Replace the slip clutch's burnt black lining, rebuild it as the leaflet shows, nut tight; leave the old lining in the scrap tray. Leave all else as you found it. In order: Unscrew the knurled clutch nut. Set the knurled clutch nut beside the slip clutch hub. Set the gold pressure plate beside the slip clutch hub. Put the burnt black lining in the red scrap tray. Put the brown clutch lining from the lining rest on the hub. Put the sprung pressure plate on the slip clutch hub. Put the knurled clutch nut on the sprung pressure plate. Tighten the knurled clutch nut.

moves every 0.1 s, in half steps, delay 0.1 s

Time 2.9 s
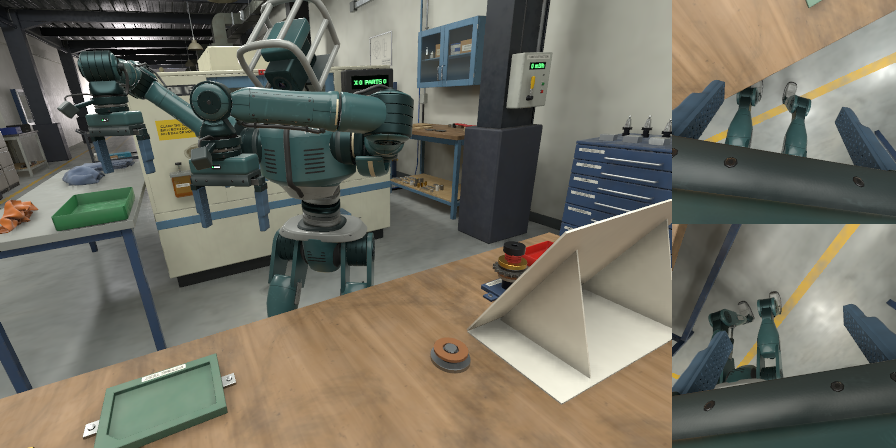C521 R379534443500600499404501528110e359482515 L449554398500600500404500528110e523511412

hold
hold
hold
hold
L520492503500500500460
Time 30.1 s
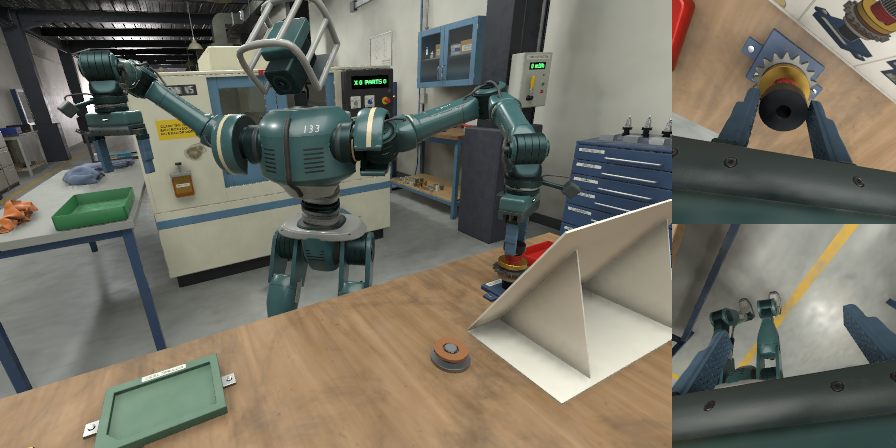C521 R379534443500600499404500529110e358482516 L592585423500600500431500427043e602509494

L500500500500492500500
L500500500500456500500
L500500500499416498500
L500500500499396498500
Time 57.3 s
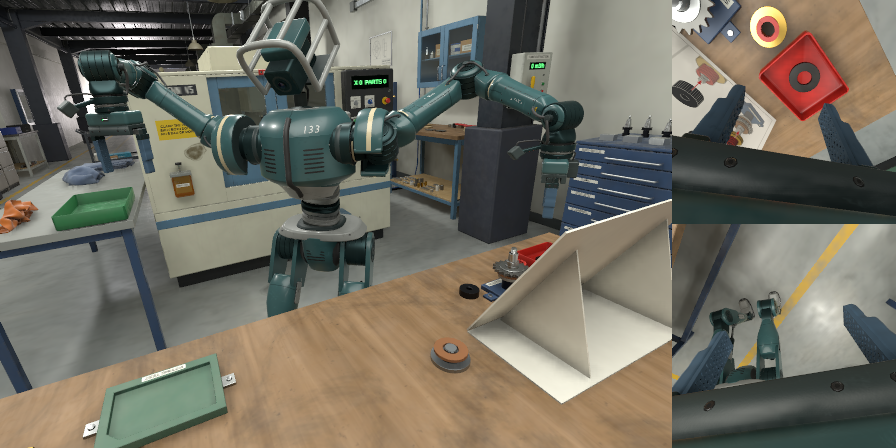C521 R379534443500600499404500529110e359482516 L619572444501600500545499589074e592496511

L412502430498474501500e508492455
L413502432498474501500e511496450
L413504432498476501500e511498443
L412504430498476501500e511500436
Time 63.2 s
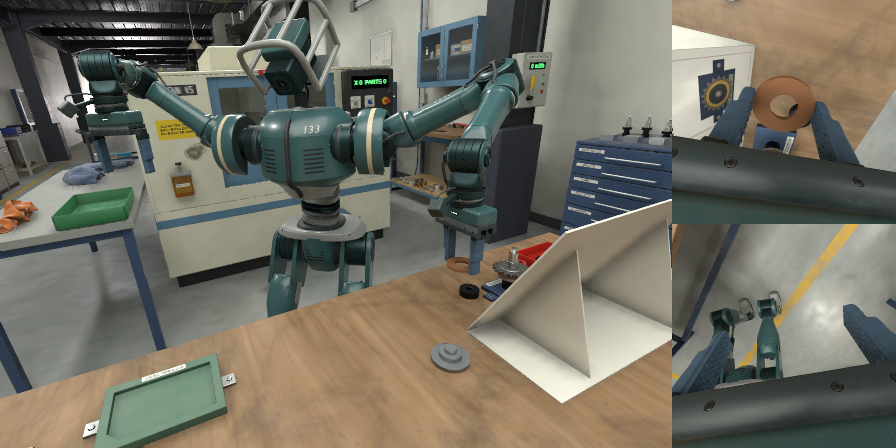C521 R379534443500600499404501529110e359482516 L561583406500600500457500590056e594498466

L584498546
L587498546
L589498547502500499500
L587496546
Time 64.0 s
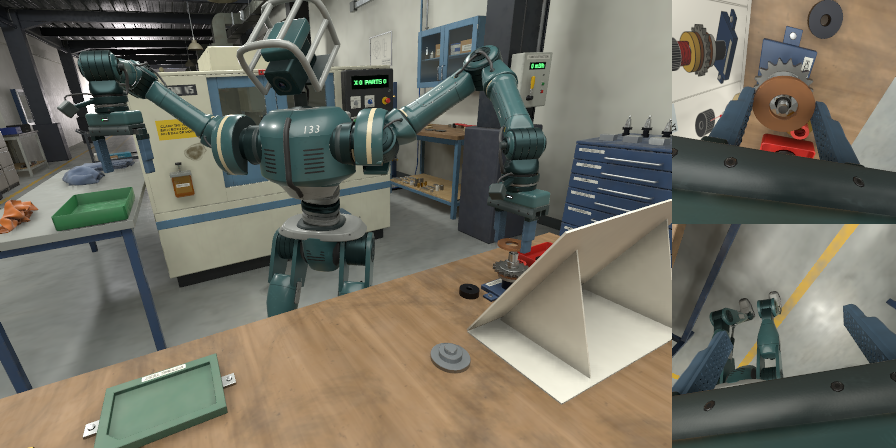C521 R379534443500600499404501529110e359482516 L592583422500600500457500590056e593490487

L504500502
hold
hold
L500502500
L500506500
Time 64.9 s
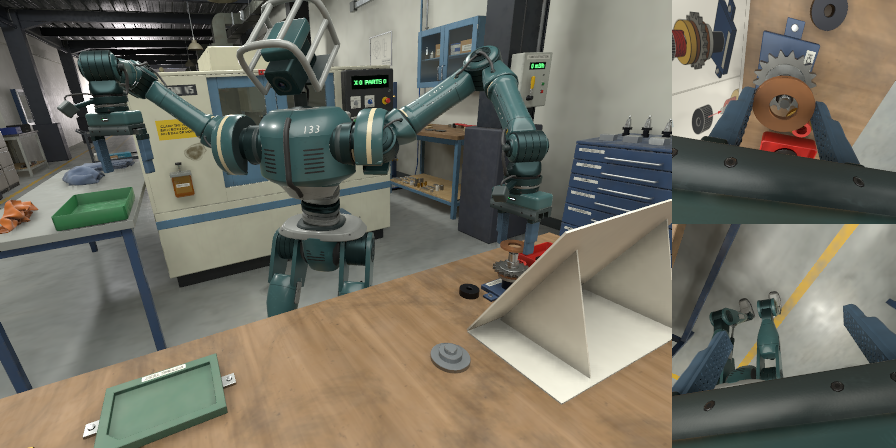C521 R379534443500600499404500529110e359482516 L592584423500600500457500590056e593490487

L500512500
L500510500
L500510500
L500510500
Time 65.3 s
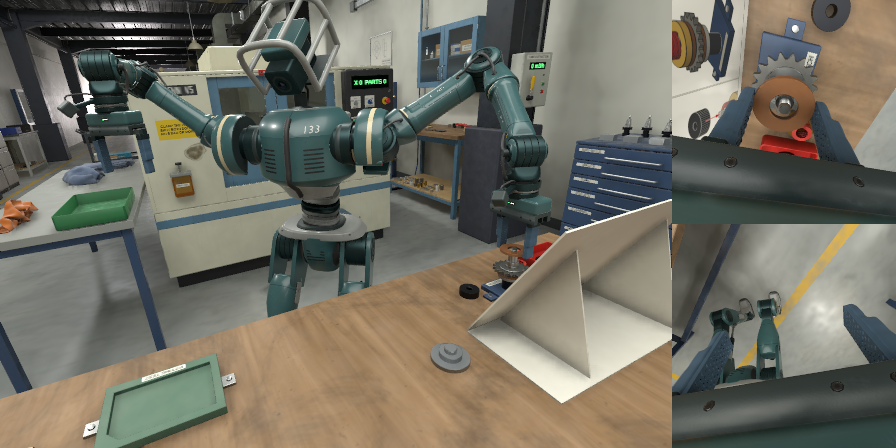C521 R379534443500600499404500529110e359482516 L592587423500600500457500590056e594491486

L500510500
L500510500
L500512500
L500512500
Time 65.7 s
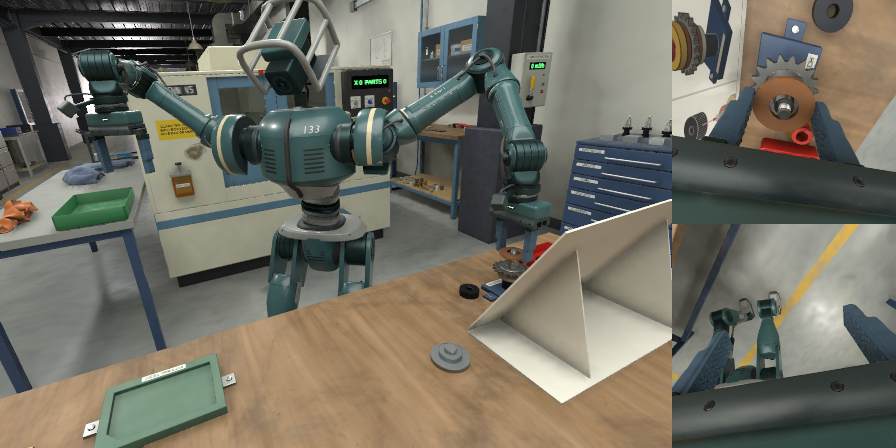C521 R379534443500600499404500529110e359482516 L592589423500600500457500590056e594492484

L500510500
L500510500
L500510500
L502510499
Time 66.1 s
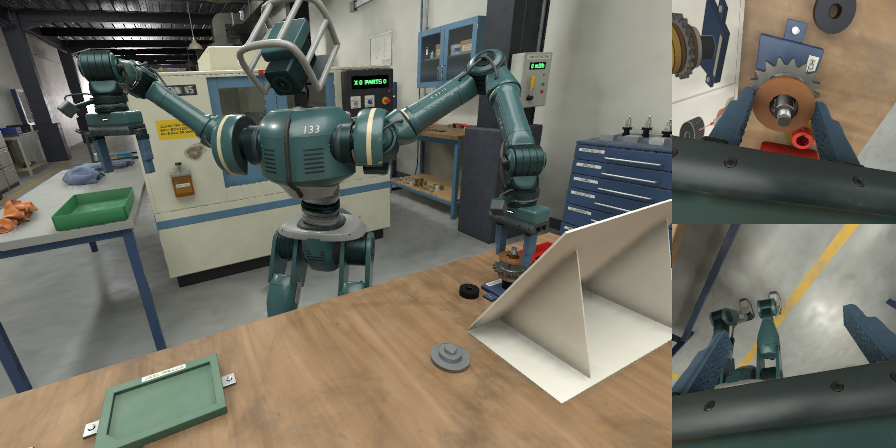C521 R379534443500600499404501529110e359482516 L592592423500600500457500590056e594492484

L500510500
L500512500
L500512500
L500512500
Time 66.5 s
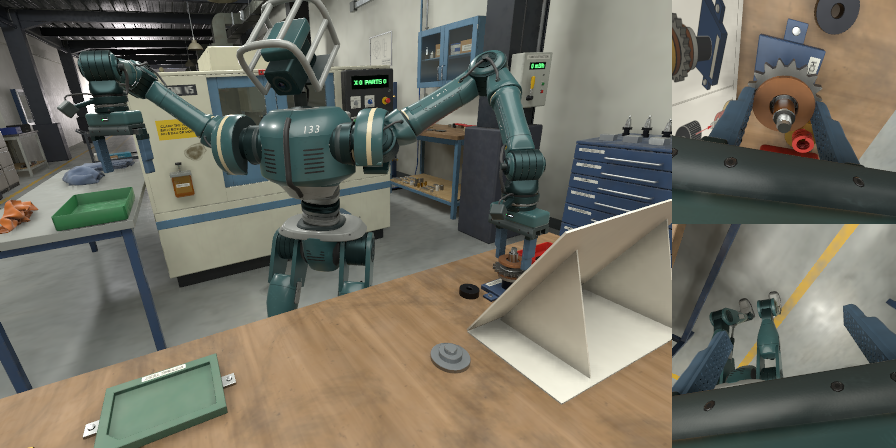C521 R379534443500600499404501529110e359482516 L592594423500600500457500590056e595493483

L500510500
L500510500
L500510500
hold
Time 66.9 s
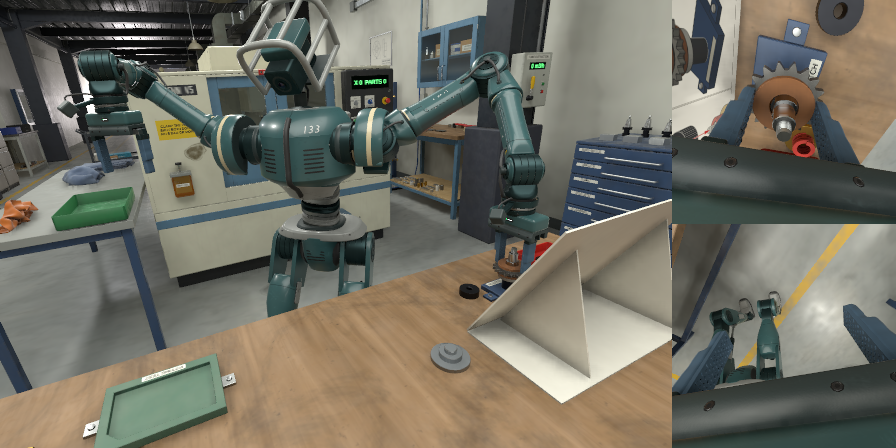C521 R379534443500600499404501529110e359482516 L592596423500600500457500590056e595494481

hold
L500500500
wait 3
L500500500500500500518
hold
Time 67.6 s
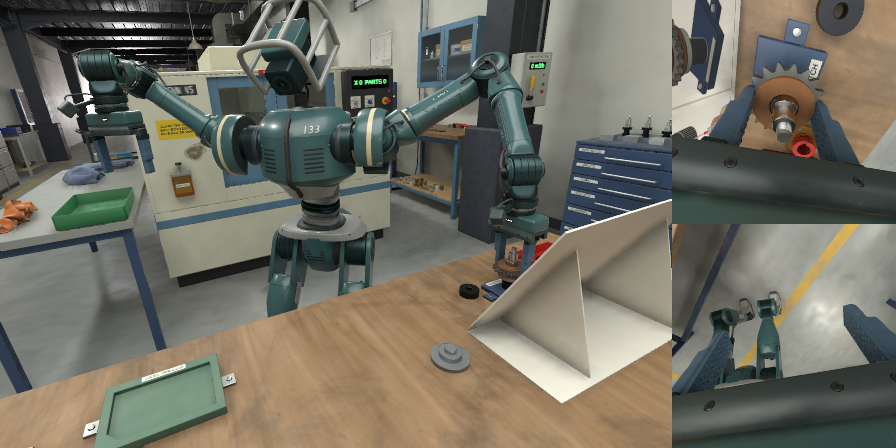C521 R379534443500600499404501529110e359482516 L592596423500600500457500590056e595494481

hold
hold
L500496500
L501480502
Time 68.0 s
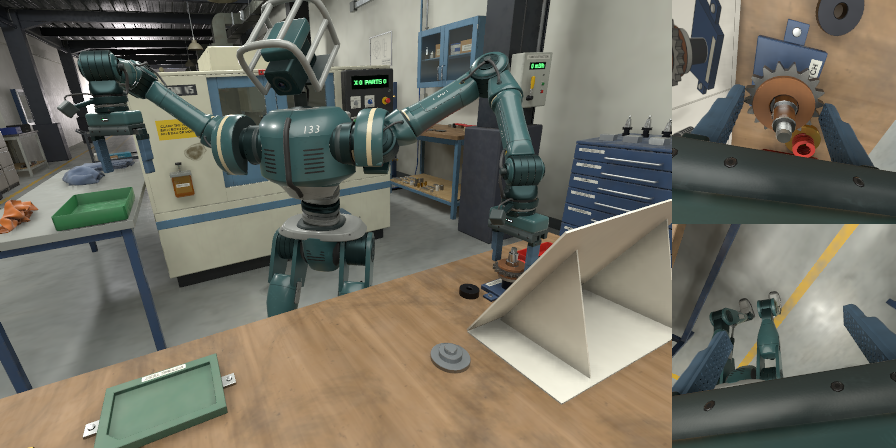C521 R379534443500600499404501529110e359482516 L592596423500600500457500590074e595494481

L506466508
L522468531500504500500
L539484556501506502500
L548510564501508502500
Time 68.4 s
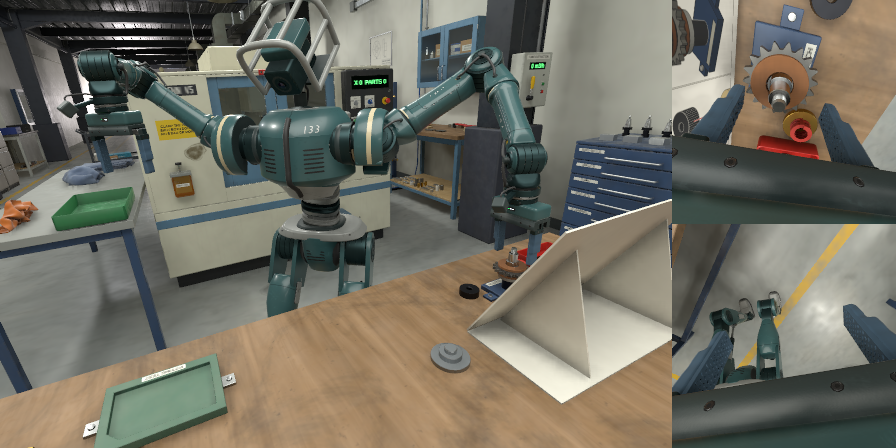C521 R379534443500600499404501529110e359482516 L595590427500600500459500591074e594491486

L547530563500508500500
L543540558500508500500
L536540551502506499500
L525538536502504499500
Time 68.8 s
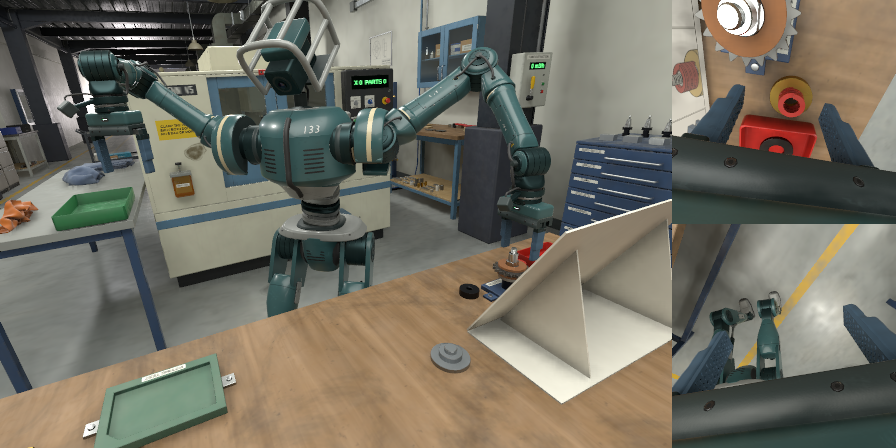C521 R379534443500600499404501529110e359482516 L605597440500600500464500593074e593490493

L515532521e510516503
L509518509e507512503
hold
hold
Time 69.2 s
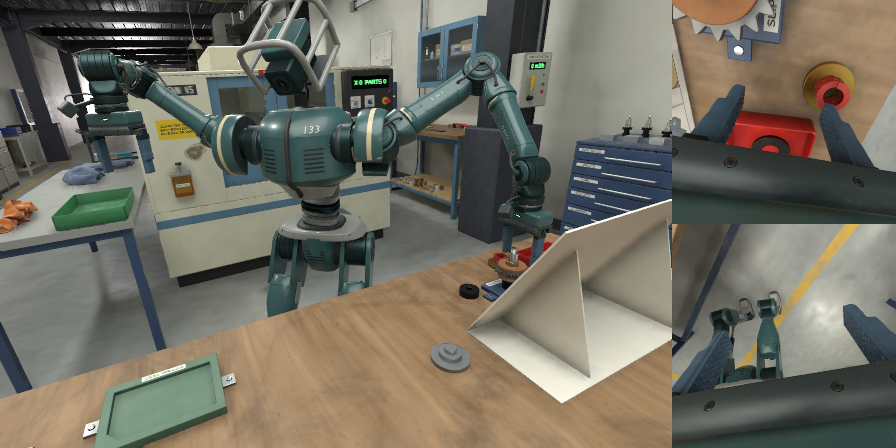C521 R379534443500600499404501529110e359482516 L608602444500600500465500594074e594493494

hold
hold
L489500512
L481500528
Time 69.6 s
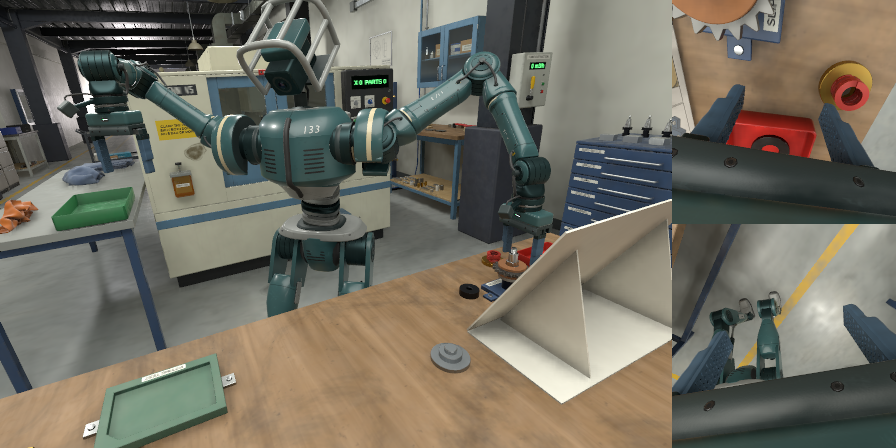C521 R379534443500600499404500529110e359482516 L608602444500600500465500594074e594493494

L471500542
L466500549
L471500542
L479500529
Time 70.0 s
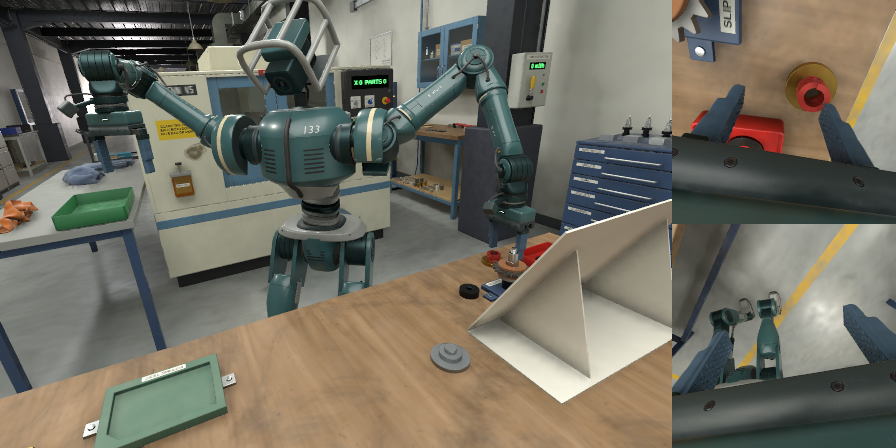C521 R379534443500600499404500529110e359482516 L601602454501600500465500594074e590487498

L489502515
hold
hold
hold
L494500509
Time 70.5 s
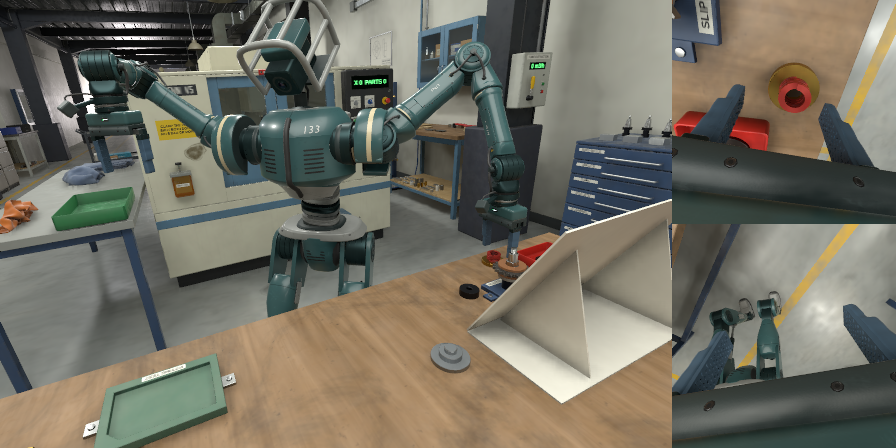C521 R379534443500600499404500529110e359482516 L599602456500600500465500594074e589486499

L488500518
L492500516
hold
hold
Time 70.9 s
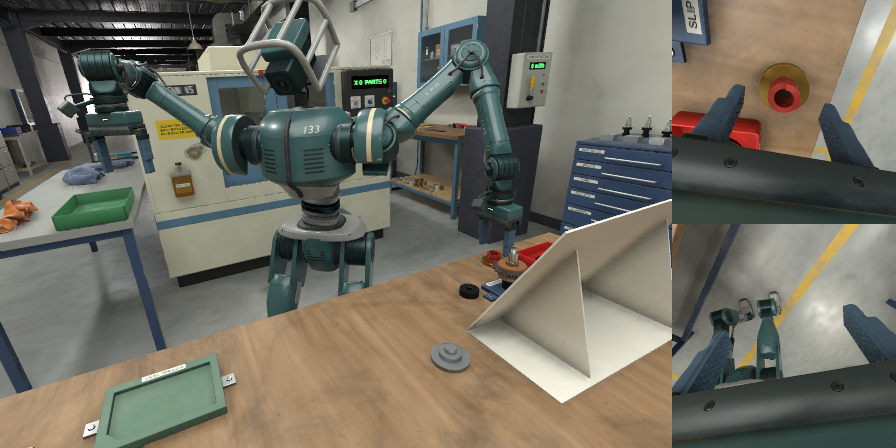C521 R379534443500600499404501529110e359482516 L598602458500600500465500594074e588485500

hold
L502524499
L502548499
L499552498e526530472
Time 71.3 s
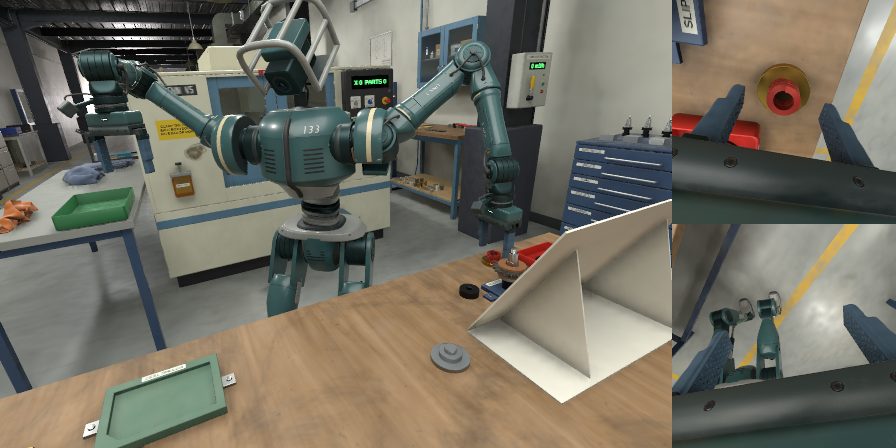C521 R379534443500600499404501529110e359482516 L598606458500600500465500594074e589486498

L500538500e519524482
L500518500498500501500e509512489
hold
hold
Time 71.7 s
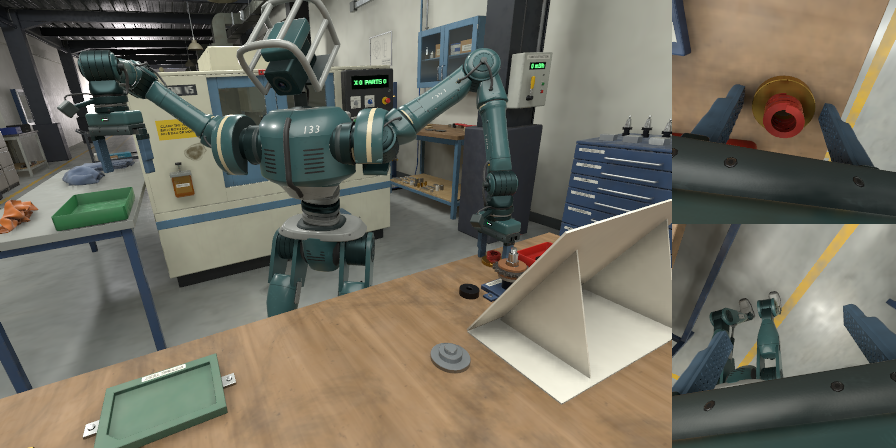C521 R379534443500600499404501529110e359482516 L598612458500600500465500594074e593491493

hold
L500500500500500500470
hold
hold
hold
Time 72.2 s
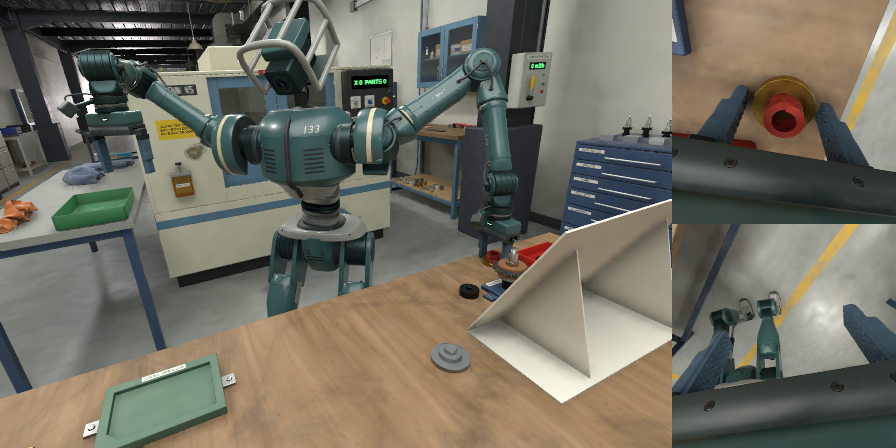C521 R379534443500600499404501529110e359482516 L598612458500600500465500594059e593491493

hold
hold
L500488500
L500468500
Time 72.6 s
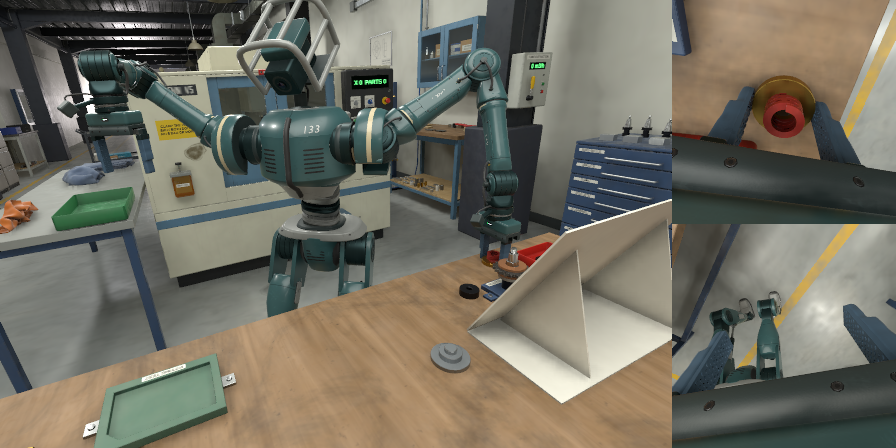C521 R379534443500600499404500529110e359482516 L598612458500600500465500594057e593490494

L500442493
L496420483e468468545
L494412467e469472539
L491418450e479482519
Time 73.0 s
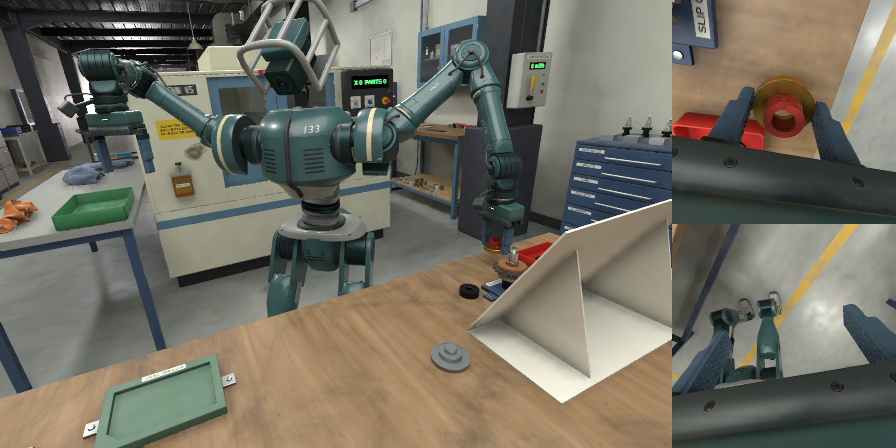C521 R379534443500600499404500529110e359482516 L598599456500600500465500594057e588485500

L488432435e492492496
L487446423500500500500e504500475
L487462423e513506464
L488472428
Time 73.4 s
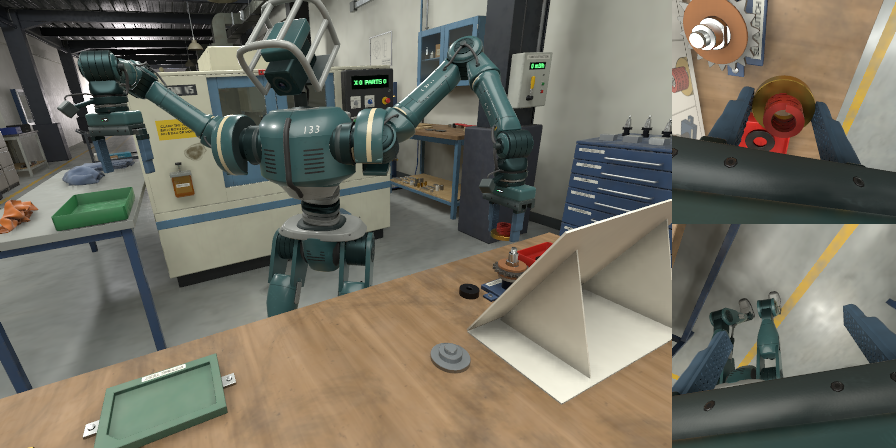C521 R379534443500600499404500529110e359482516 L595584440500600500465500594057e587483498

L488480435
L488482438
L490490444
L492500454
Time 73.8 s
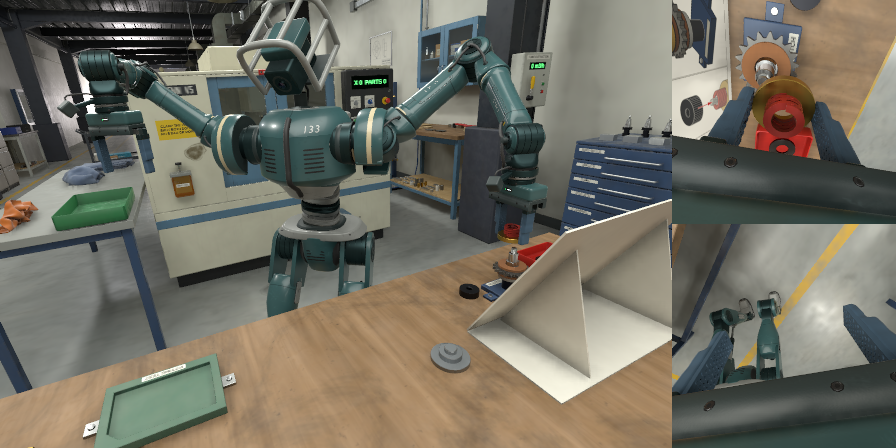C521 R379534443500600499404500529110e359482516 L593581428500600500465500594057e589484491

L496506471
hold
L500500497
hold
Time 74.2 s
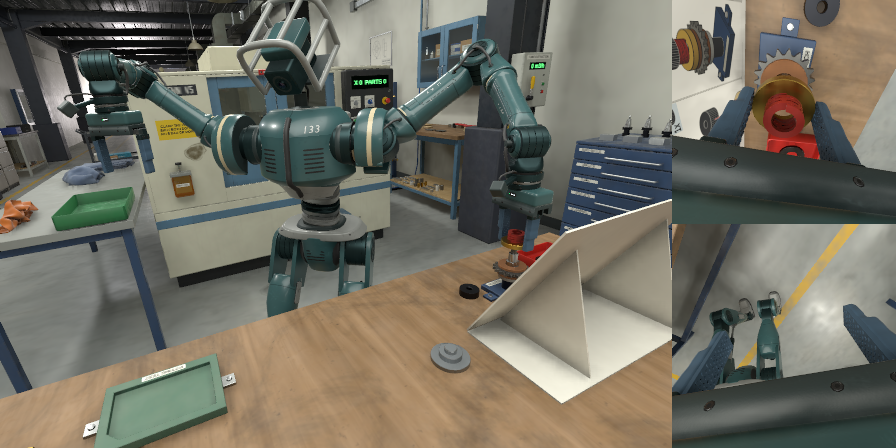C521 R379534443500600499404500529110e359482516 L592582423500600500465500594057e591486486

hold
L498500501
L498504501
L500508500
L500510500
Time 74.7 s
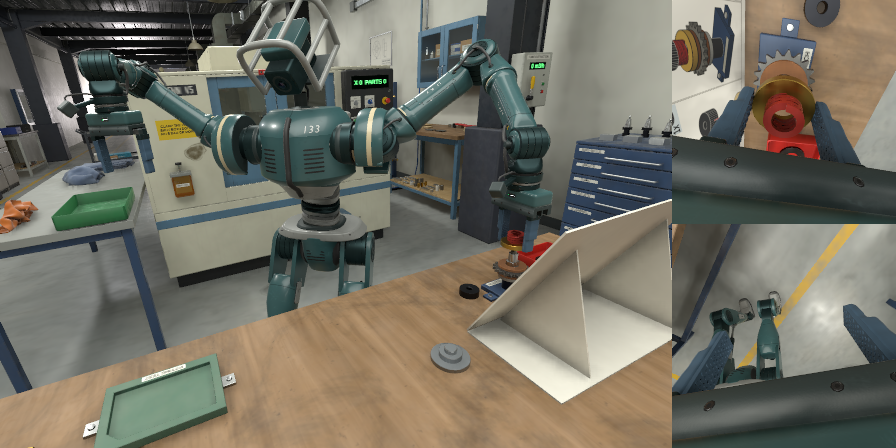C521 R379534443500600499404501529110e359482516 L592583423500600500465500594057e591486486

L500510500
L500508500
L500508500
L500508500
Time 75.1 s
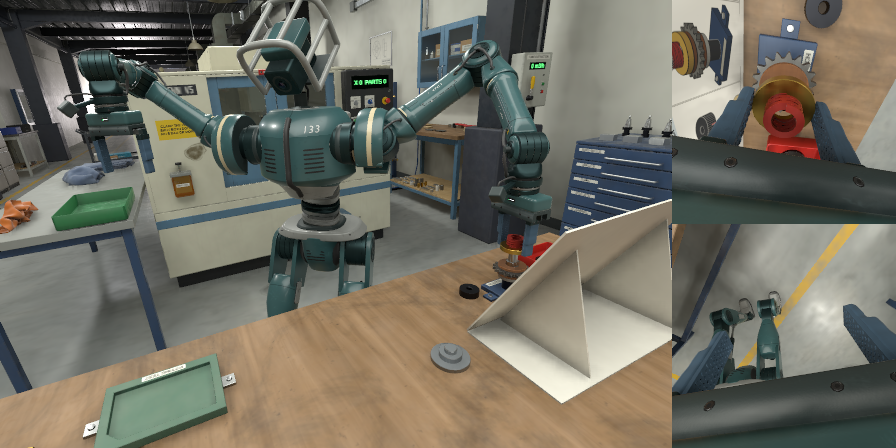C521 R379534443500600499404500529110e359482516 L592585423500600500465500594057e591487484

L500510500
L500510500
L500508500
L500508500
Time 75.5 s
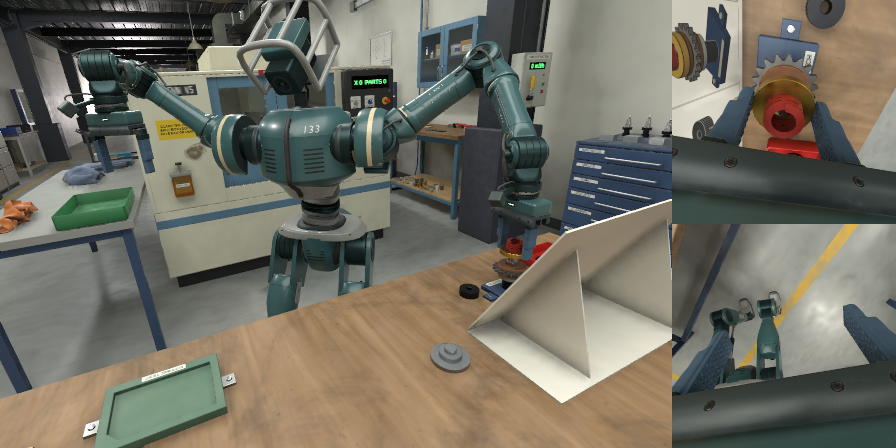C521 R379534443500600499404500529110e359482516 L592588423500600500465500594057e592488483

L500510500
L500510500
L500508500
L500508500
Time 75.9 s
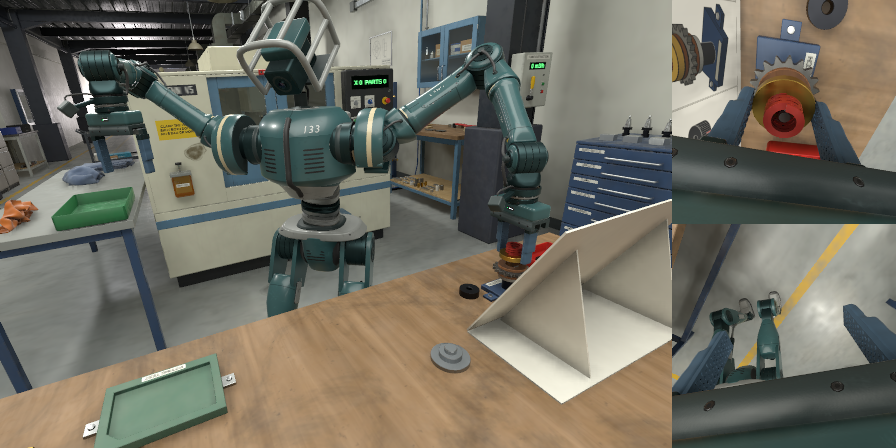C521 R379534443500600499404500529110e359482516 L592590423500600500465500594057e592489482

L500508500
L500510500
L500510500
L500508500
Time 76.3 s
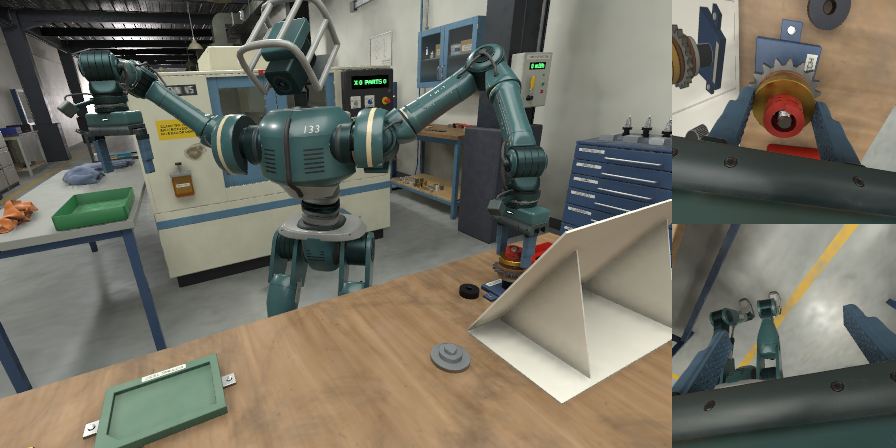C521 R379534443500600499404500529110e359482516 L592592423500600500465500594057e593490481

L500508500499502498500
L500510500
L500508500500500500500
hold
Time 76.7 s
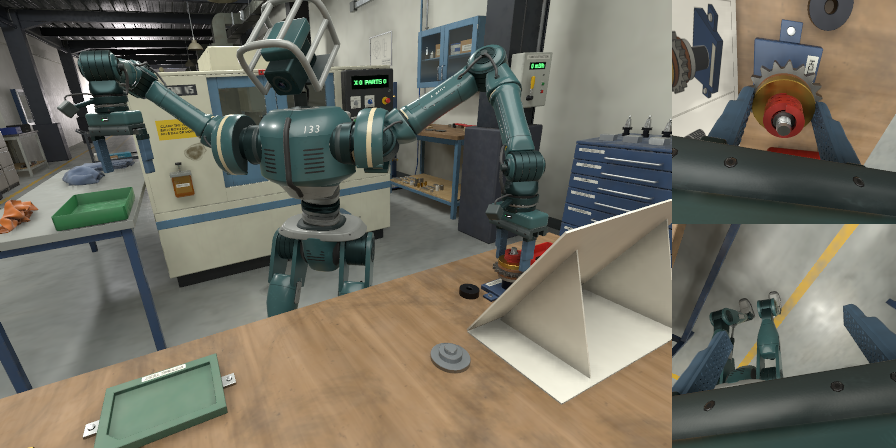C521 R379534443500600499404500529110e359482516 L592594423500600500466500594057e593490480

hold
L500502500500500500515
L500502500500500500514
hold
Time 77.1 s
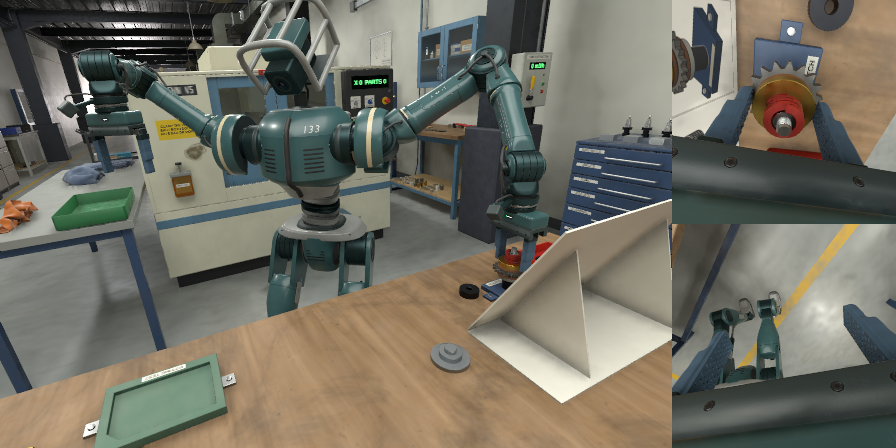C521 R379534443500600499404500529110e359482516 L592594423500600500465500594070e593491480

hold
L500496500
L494474499e496494515
L484456499e491484521
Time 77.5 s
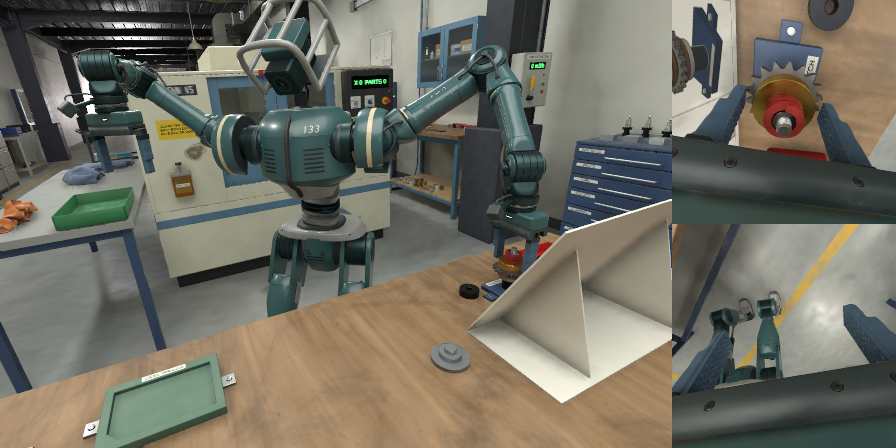C521 R379534443500600499404500529110e359482516 L592594423500600500465500594071e593491480

L450474499e491484504
L417510497
L407546497
L416564498
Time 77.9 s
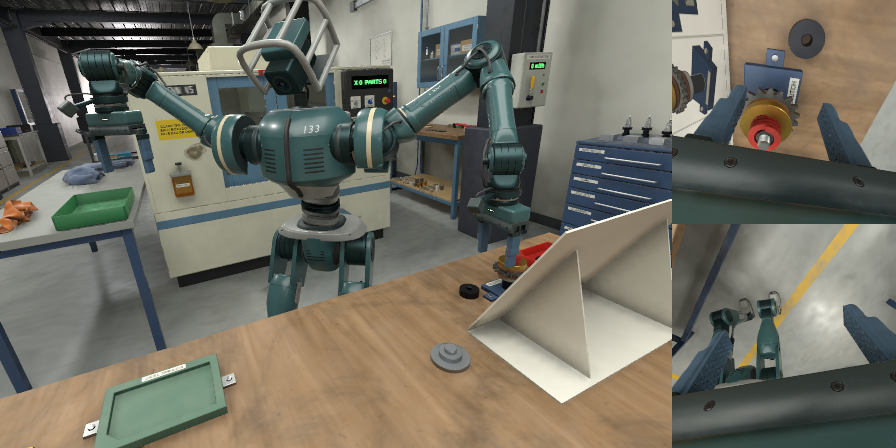C521 R379534443500600499404500529110e359482516 L580591422500600500466500594071e591488480

L443562499
L470552499498500501500
L490530500
hold
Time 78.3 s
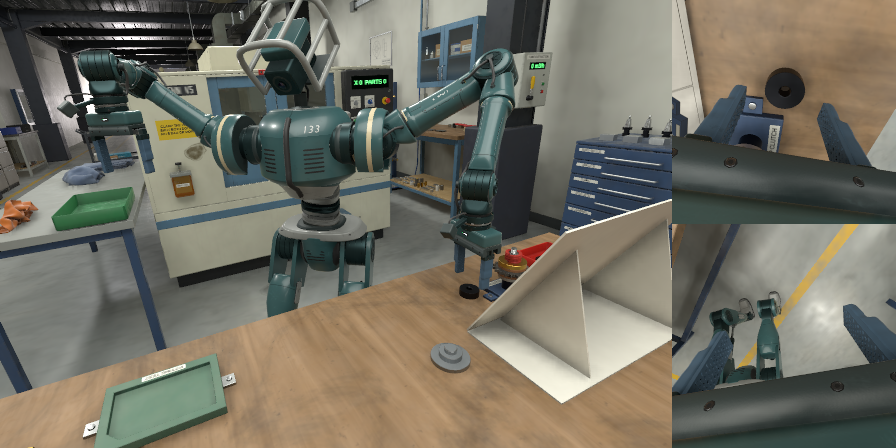C521 R379534443500600499404500529110e359482516 L569603422500600500465500594071e593494469

L500500500
hold
L500502500500500500489
L501520502
L501538502
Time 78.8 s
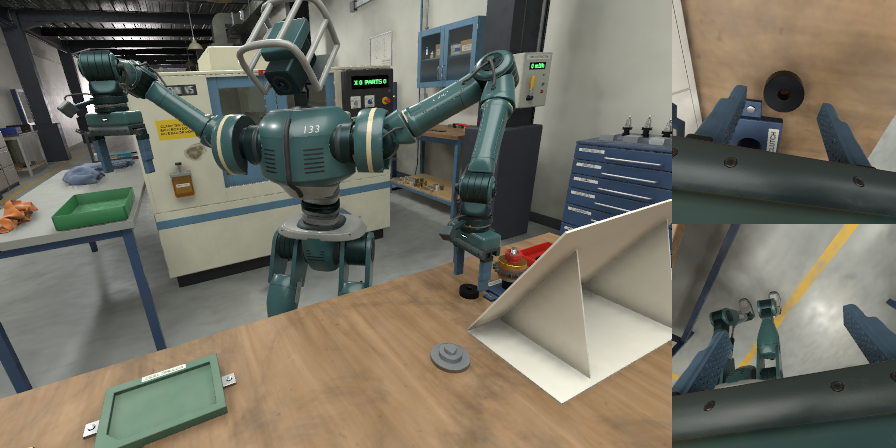C521 R379534443500600499404500529110e359482516 L569604422500600500465500594066e593494468

L500540500
L500528500
L498514501
hold
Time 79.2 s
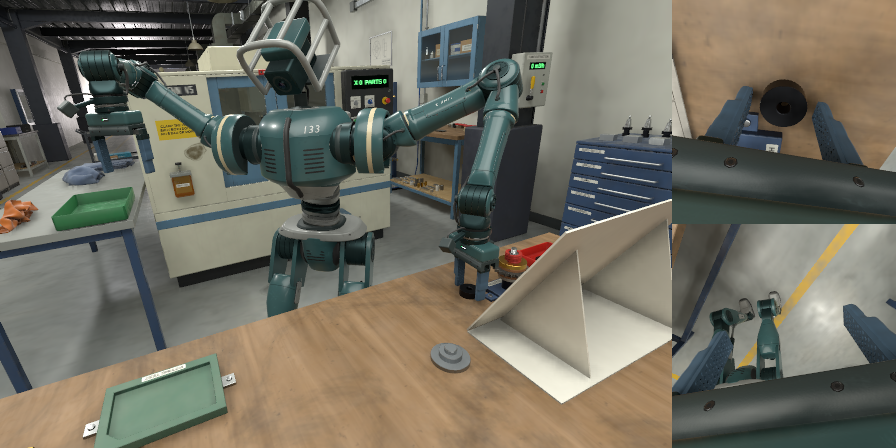C521 R379534443500600499404501529110e359482516 L569611423500600500465500594060e595500465

hold
L500500500
L500500500500500500470
hold
hold
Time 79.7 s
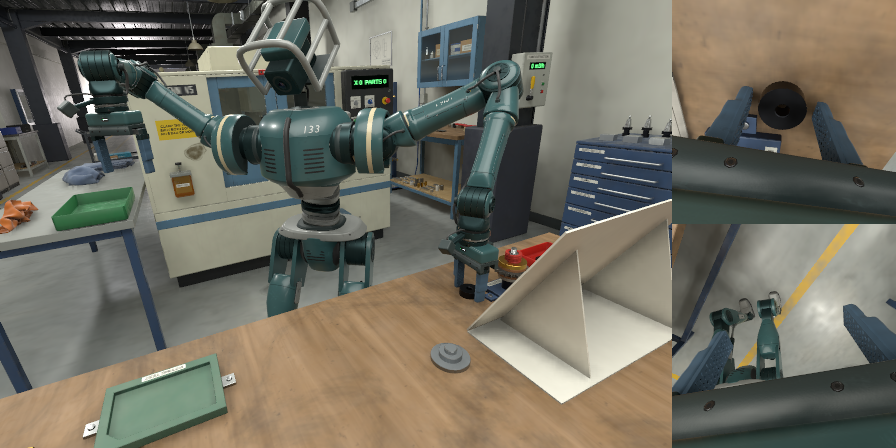C521 R379534443500600499404501529110e359482516 L569611423500600500465500594056e595500465

hold
hold
hold
L500496500
L500476500
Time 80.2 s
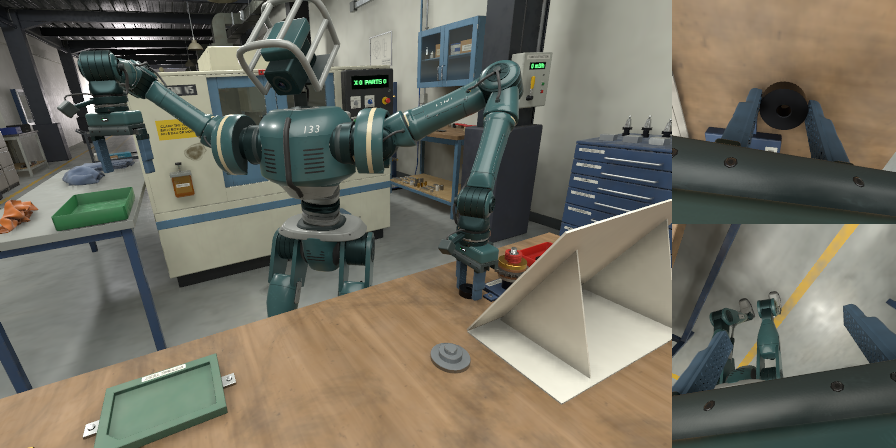C521 R379534443500600499404500529110e359482516 L569611423500600500465500594043e595500465

L502452499
L504424499
L510404500500498500500
L520402501500480500500
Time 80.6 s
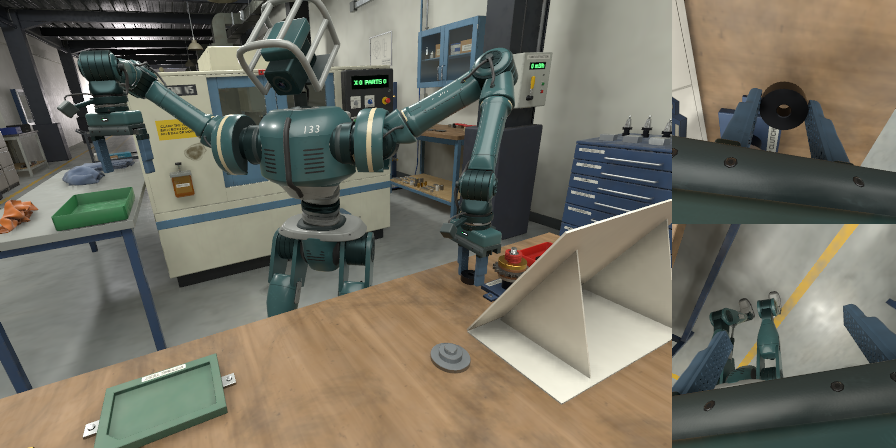C521 R379534443500600499404500529110e359482516 L570600423500600500465500594043e593493469

L530412501500456500500
L546430499500428500500
L559448500499410498500e478470531
L564470501500406500500
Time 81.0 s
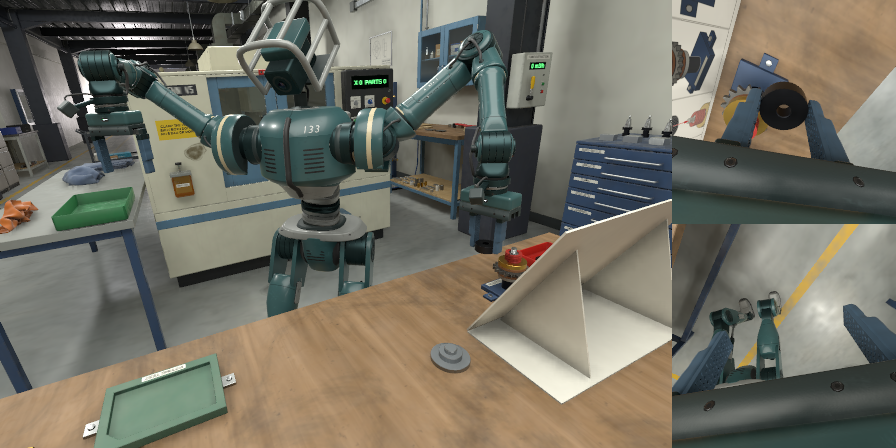C521 R379534443500600499404500529110e359482516 L579582423500600500426500567043e586481482

L566486500500414500500
L557502501499442498500
L542512500499474498500
L522510499
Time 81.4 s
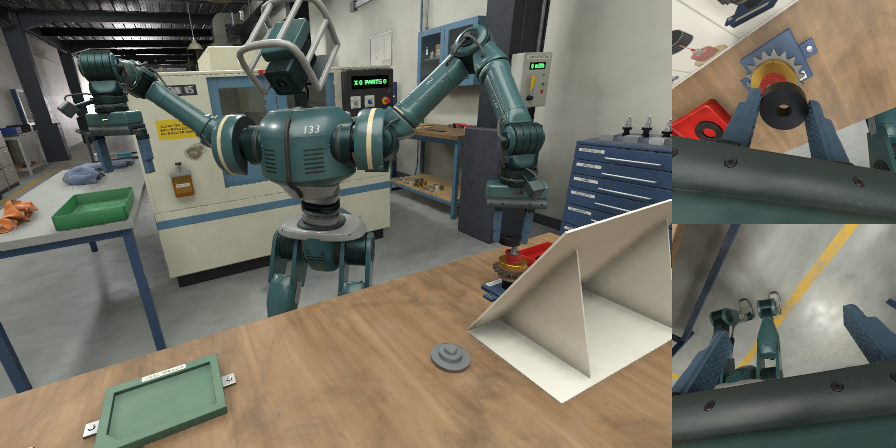C521 R379534443500600499404500529110e359482516 L590581423500600500404500529043e585479482

hold
hold
hold
L500500500500500500500
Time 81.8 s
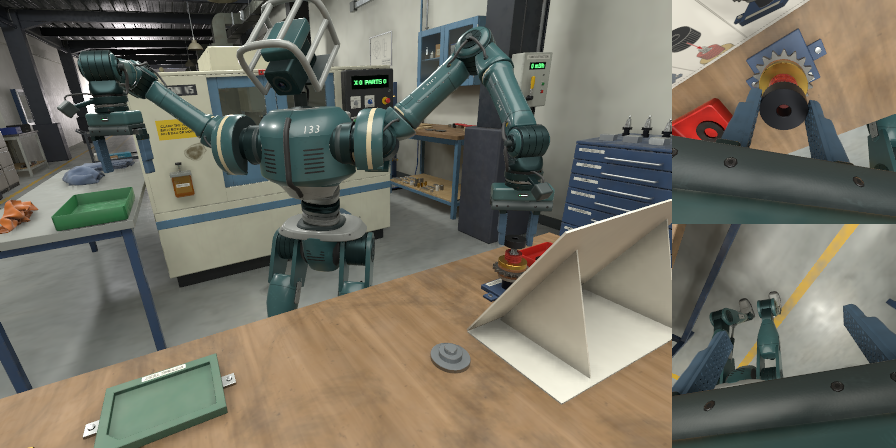C521 R379534443500600499404501529110e359482516 L592582423500600500404500529043e585480481

hold
L500504500
L500506500
L500508500
L500508500
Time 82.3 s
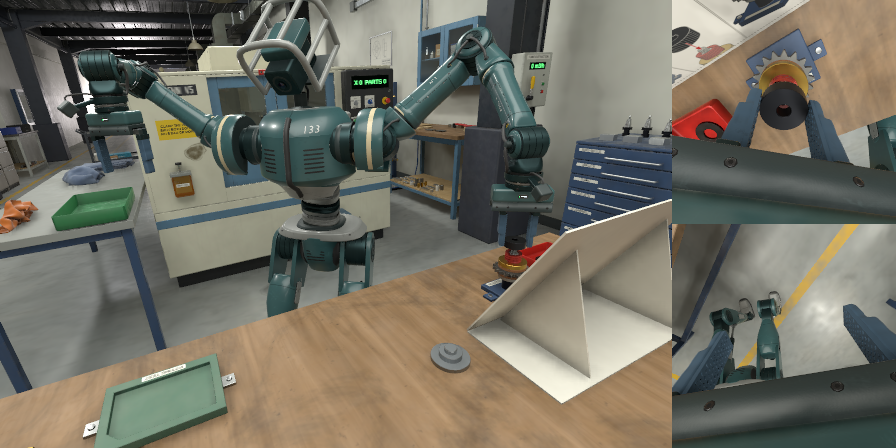C521 R379534443500600499404500529110e359482516 L592583422500600500404500528043e586481481

L500510500
L500510500
hold
L502500499
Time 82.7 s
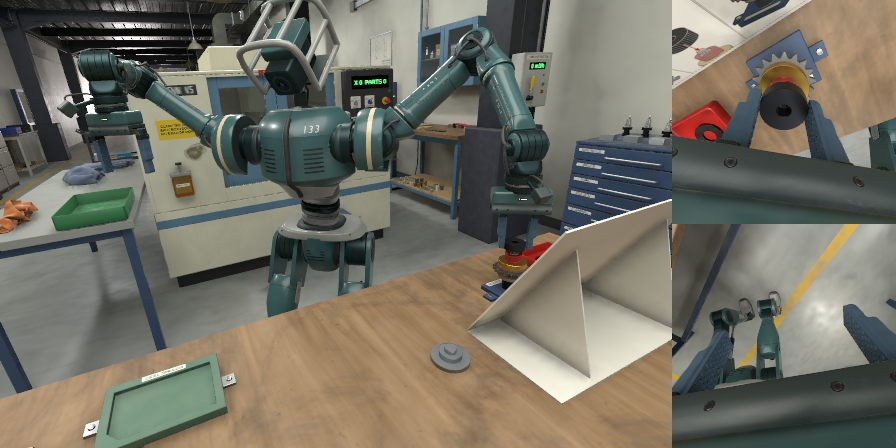C521 R379534443500600499404501529110e359482516 L592584422500600500404500528043e586481480

L500500500
hold
hold
hold
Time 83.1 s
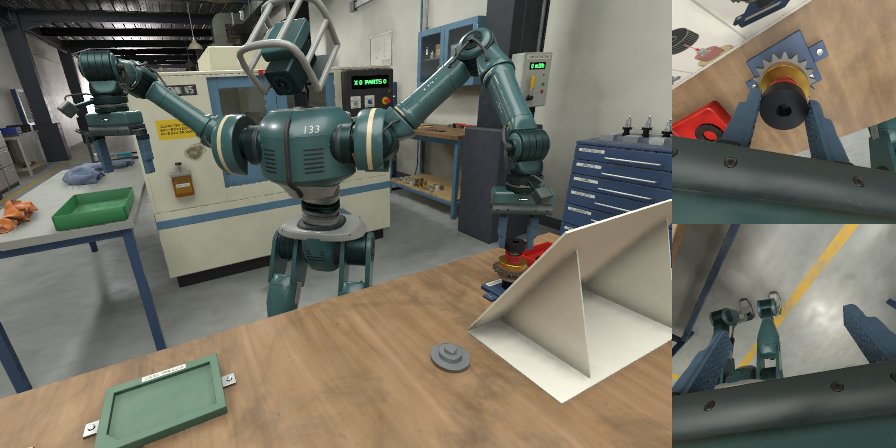C521 R379534443500600499404501529110e359482516 L592584422500600500404500528043e586481480

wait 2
L500500503
L498500504
L500500503
L498502501
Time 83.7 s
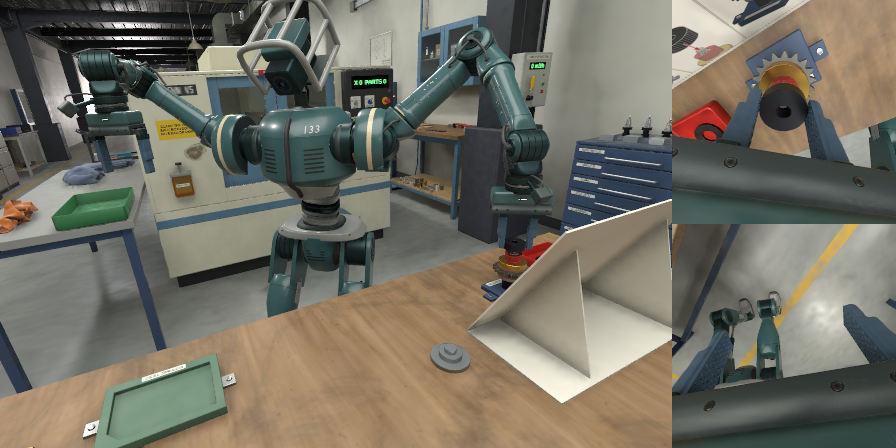C521 R379534443500600499404500529110e359482516 L592584423500600500404500528043e586481480

L498504501
L498504501
L498504501
hold
hold
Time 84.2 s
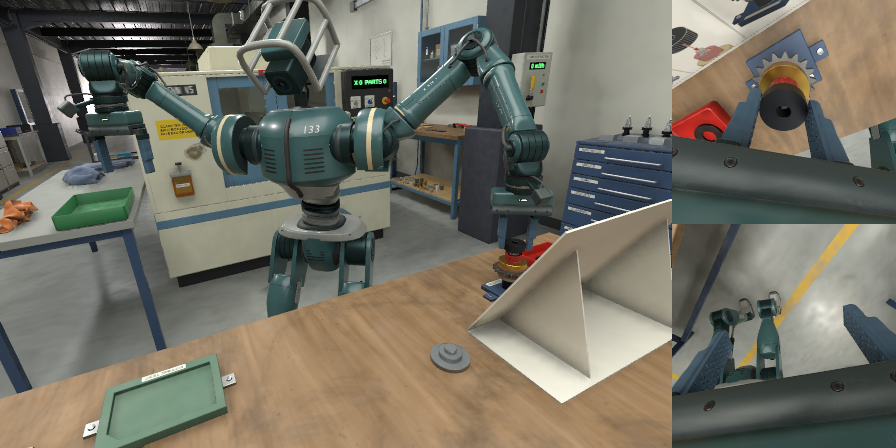C521 R379534443500600499404500529110e359482516 L592584423500600500404500528043e586481480

L500504503503542500500
L500504503503586500500
L500504503503608500500
L500504503503608500500
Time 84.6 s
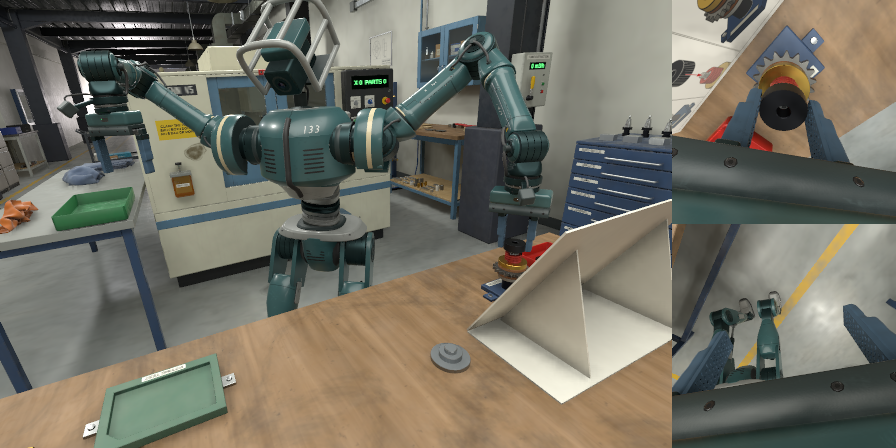C521 R379534443500600499404501529110e359482516 L592584423500600500422500563043e588483482

L500504503503610500500e525534522
L501504502504608502500
L501504502504608502500
L501504502503608500500
